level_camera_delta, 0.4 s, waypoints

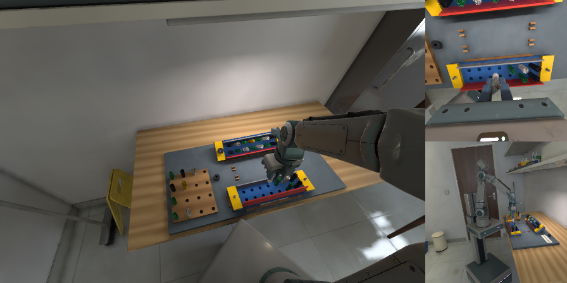R 221 524 275, 0 100 0, 97 0 24, 16. Base. Head 40 50. Camera 671, 0 77 64, 100 0 0

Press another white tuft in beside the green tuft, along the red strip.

R553516483500500499484 B500500500
